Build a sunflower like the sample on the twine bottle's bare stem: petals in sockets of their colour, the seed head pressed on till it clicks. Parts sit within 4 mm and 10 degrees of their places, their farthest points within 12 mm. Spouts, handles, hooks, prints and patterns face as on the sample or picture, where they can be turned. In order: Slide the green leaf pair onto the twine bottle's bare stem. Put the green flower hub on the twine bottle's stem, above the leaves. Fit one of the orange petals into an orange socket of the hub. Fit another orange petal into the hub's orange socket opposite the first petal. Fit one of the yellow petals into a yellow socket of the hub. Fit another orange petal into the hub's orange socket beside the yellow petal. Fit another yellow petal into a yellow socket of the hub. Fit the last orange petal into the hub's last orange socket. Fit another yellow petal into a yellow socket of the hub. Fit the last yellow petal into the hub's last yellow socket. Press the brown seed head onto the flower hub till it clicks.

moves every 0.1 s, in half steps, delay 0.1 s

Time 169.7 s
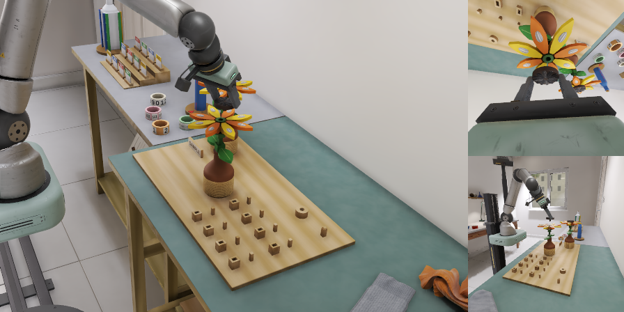C531 R502639533530586541420499560052e402557530

R496514501500502500500
hold
hold
hold
R501506501
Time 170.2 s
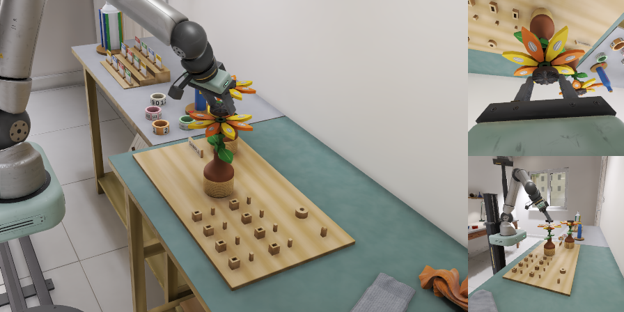C531 R501642533532585541422499563052e401556529

R501514501
R500518500501500499500
R500516500
R500516500
R501518501
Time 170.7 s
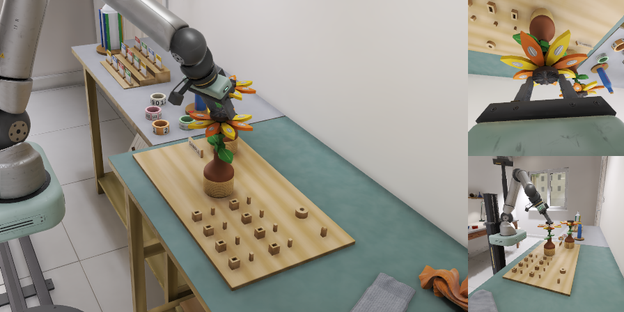C531 R501646534533585542422499563052e403557530

R501520501
R501520501
hold
R501514501
hold
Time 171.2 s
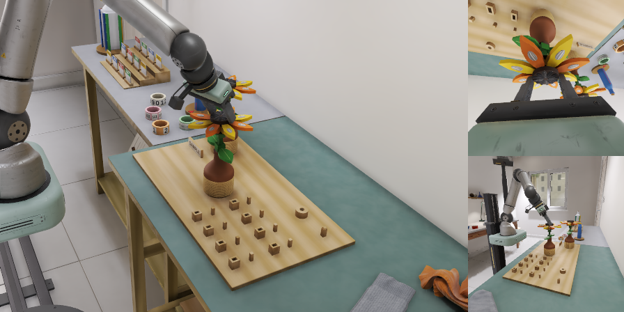C531 R501648533533585542422499563052e404557531

hold
R501506501
R501500501499500501512
hold
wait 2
R500498500
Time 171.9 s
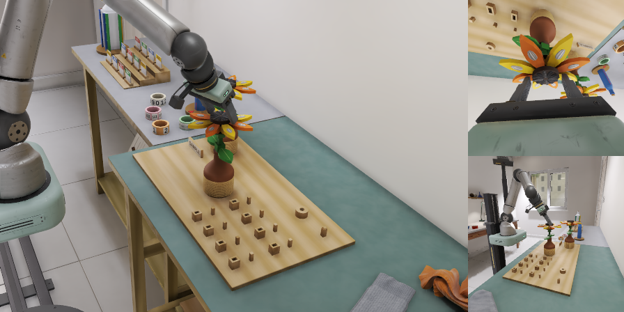C531 R501648534533585541422499563064e404558531

hold
hold
hold
R497490497e493498501
R493476493e485494492
R488456487e472486477
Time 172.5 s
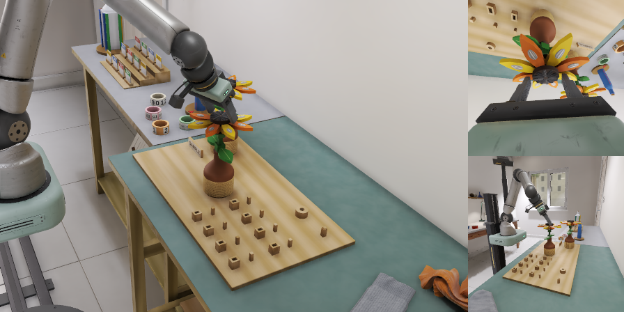C531 R501647533533585541422499563064e403557531

R483442478
R478438472
R475444469
R479460476
R485476484
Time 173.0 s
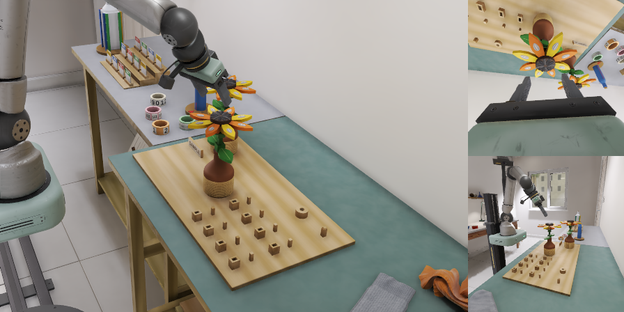C531 R496632527533585541422499563064e393552519

R493488493
hold
hold
hold
hold
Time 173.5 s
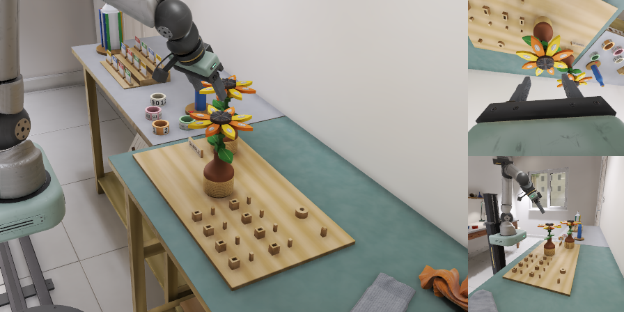C531 R494629525533585541422499563064e389551513

hold
hold
hold
hold
hold
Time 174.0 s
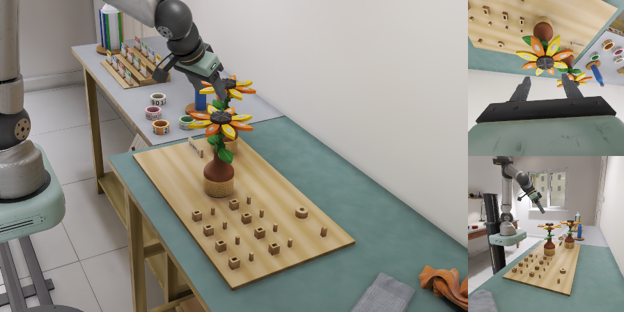C531 R494629525533585541422499563064e389551513

hold
hold
hold
hold
hold
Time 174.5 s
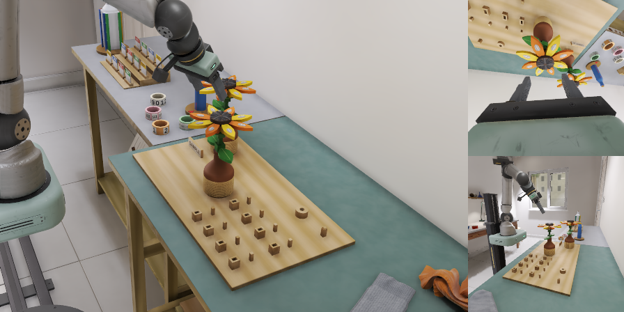C531 R494629525533585541422499563064e389551513

done
